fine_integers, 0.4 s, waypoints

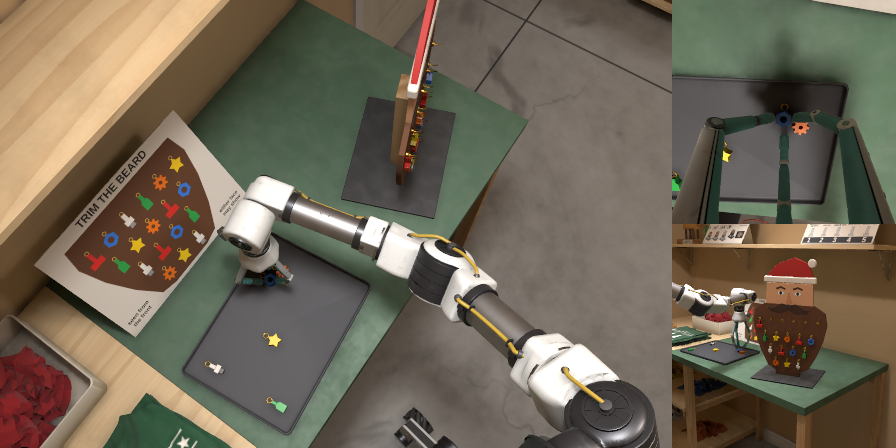R 655 -51 42, 0 0 -100, -14 -99 0, 32, tips 0 -23 199, 19 11 200, -19 12 200. Base. Camera 195 87 1415, 31 -23 -93, -66 -75 -3
65539,-5074,4174,-31295,2238,44,3212,0,-2257,19917,1925,1104,19957,-1942,1159,19963,0,0,0

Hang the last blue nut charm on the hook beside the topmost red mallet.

65633,-4931,1910,-31356,2374,20,2836,0,-2057,19917,1625,1004,19957,-1642,959,19963,-2,-1,-1
